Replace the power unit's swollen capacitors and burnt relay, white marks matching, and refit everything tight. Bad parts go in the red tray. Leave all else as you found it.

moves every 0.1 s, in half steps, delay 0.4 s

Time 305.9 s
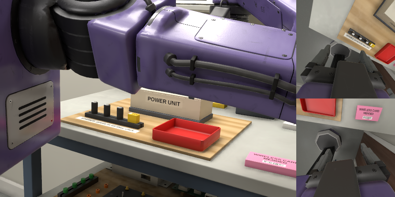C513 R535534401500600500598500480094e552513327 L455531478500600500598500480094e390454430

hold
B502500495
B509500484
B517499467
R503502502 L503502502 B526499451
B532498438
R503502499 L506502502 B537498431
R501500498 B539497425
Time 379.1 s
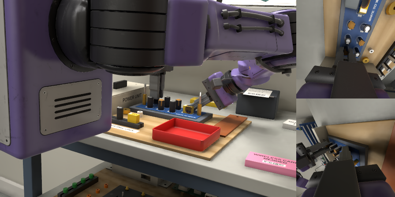C513 R534564499433563540554578468000e557506399 L509558512501600500449501414016e429482496

hold
hold
hold
hold
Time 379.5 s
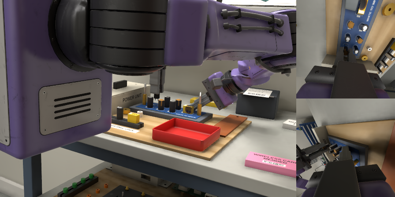C513 R534564499433562540554578468000e557506399 L509556512501600500449501414016e429481495

hold
L503490502
L503474502e497492501
L499456497e491482499
L494452488e484474499
L479464464e471466499
L467482438e460462501
L462498408499500502500e460462499
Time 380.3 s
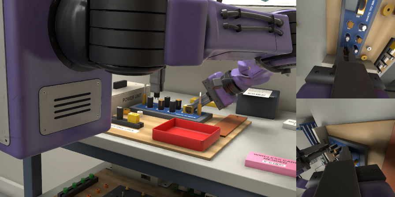C513 R534564499433562540554578468000e557506399 L509553511501600500449501414016e428480495

L468504388e473462493
L495508375e504468483
L525510373e537476472
L556510378e568486462
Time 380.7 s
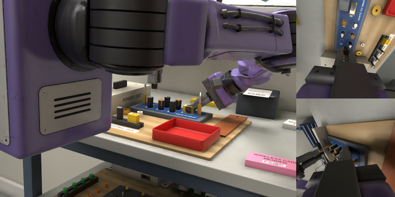C513 R534564499433562540554578468000e557506399 L505547504501600501449501414016e422473495

L573512385e584496453
L582510389e591502446
L585512391e593510440
L585510391e590512433
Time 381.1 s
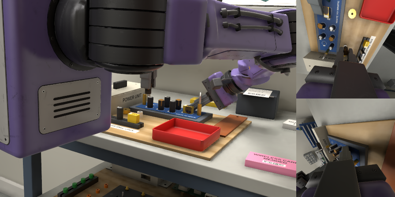C513 R534564499433563540554578468000e557506399 L504547482500600501449501414016e426469491

L586510394e586518428
L580510399e579522428
L572512411e568526433
L556514434
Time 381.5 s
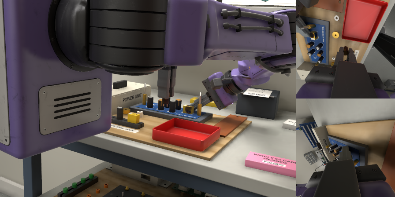C513 R534564499433562540554578468000e557506399 L517549462500600501449500414016e442470481

L538516459
L520512482
L509508497
hold
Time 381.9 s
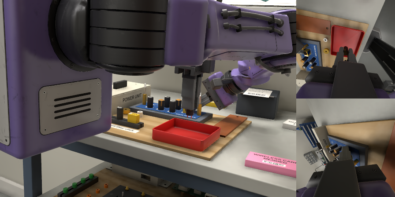C513 R534564499433562540554578468000e557506399 L528550446499600501449500414016e452473471

hold
hold
hold
hold
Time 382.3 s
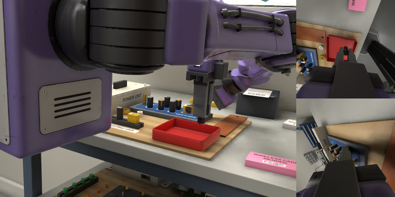C513 R534564499433562540554578468000e557506399 L533552439500600501449501414016e457475466

hold
L502500504
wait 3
L501514506
L503526507
L502544508
L503552507
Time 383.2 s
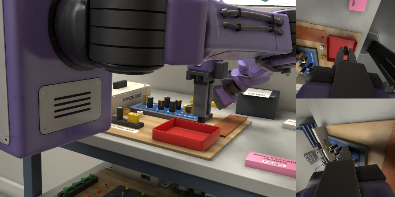C513 R534564499433562540554578468000e557506399 L533551440500600500449501414016e456475466

L501552506
L501542503
hold
L502512504
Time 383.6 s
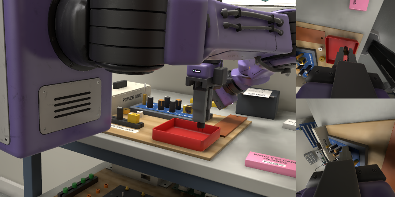C513 R534564499433562540554578468000e557506399 L533557440500600500449500414016e457477466

hold
hold
hold
L503504502500500500510
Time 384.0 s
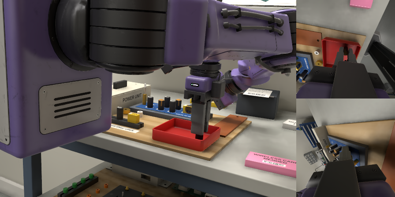C513 R534564499433562540554578468000e557506399 L533562440500600500449501414016e458479466

hold
hold
hold
L502500504
L502488504
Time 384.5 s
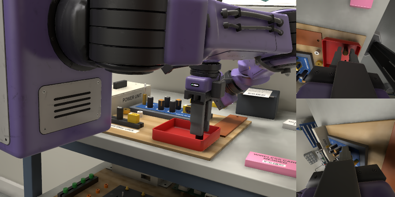C513 R534564499433562540554578468000e557506399 L533562440500600501449501414026e458479466

L501472506e494492505
L497460508
L489456512
L469468527
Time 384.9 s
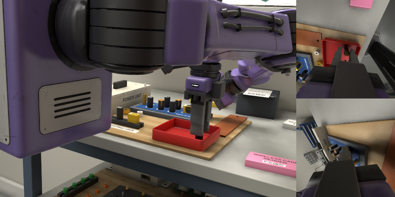C513 R534564499433562540554578468000e557506399 L533562440500600501449501414026e458479466

L446486543
L419498561e431464564
L401502573e415466573
L390502577e404468575
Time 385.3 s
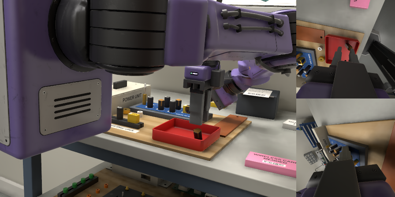C513 R534564499433562540554578468000e557506399 L531555441501600501449501414026e455475468

L386504579e397472567
L386502579e392478561
L386504579e389484555
L394502575e393490545
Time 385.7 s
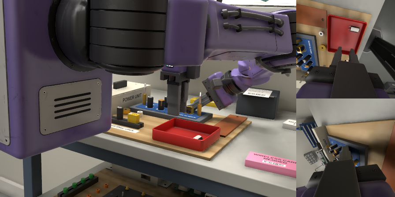C513 R534564499433562540554578468000e557506399 L517554451501600501449501414026e446470477

L404504568e400496535
L426506554
L449506538
L474506523
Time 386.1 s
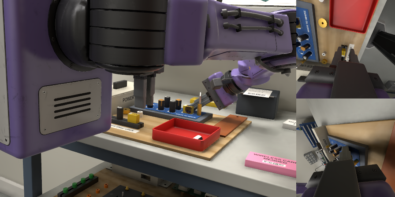C513 R534564499433562540554578468000e557506399 L495554466501600501449501414026e422465491

hold
hold
hold
hold
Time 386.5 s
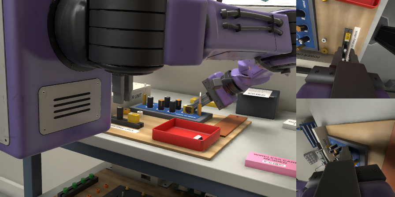C513 R534564499433563540554578468000e557506399 L484554473501600500449501414026e411465494

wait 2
L502510504
L502520504
L502532504
L503540502
L503538502
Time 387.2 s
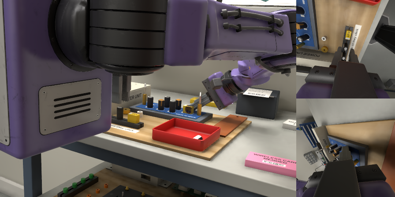C513 R534564499433562540554578468000e557506399 L484555473501600501449501414026e410465494

L503532502
hold
L502510504
hold
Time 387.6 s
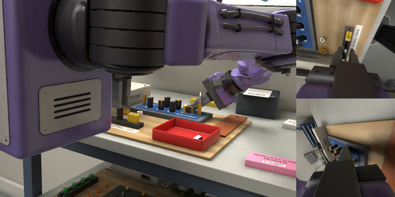C513 R534564499433562540554578468000e557506399 L484560473500600501449501414026e413467495

hold
hold
hold
hold
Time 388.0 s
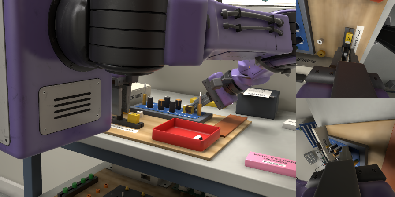C513 R534564499433562540554578468000e557506399 L484563473500600501449501414026e413468495

L503502502499500502474
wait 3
L502496504e495502504
L502482504e490496500
L504458505e483486496
L504434508500500500500e478474490
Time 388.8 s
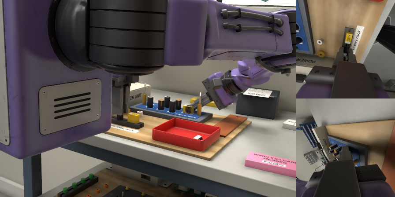C513 R534564499433562540554578468000e557506399 L484563473500600500449500414016e414468495

L514426522e481476489
L527438545e492486494
L544460574e509506501
L560482600e529522508
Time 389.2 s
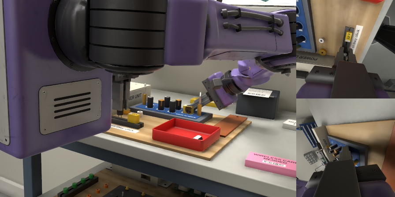C513 R534564499433562540554578468000e557506399 L484556473500600500449500414016e411466495

L569498614e545534509
L575506620e556542507
L576508616e561544503
L572508606e564544498
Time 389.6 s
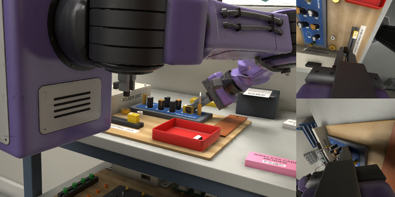C513 R534564499433562540554578468000e557506399 L490547484500600500449500414016e412466494

L562508589e559540495
L548508567e548532494
L531506543e532522496
L518506523
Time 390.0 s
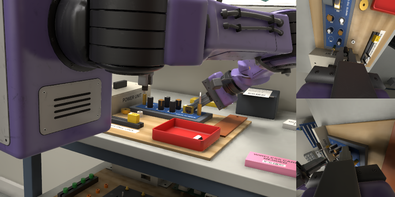C513 R534564499433562540554578468000e557506399 L501547501500600500449499414016e419471495

L508506510
L504504505
hold
hold
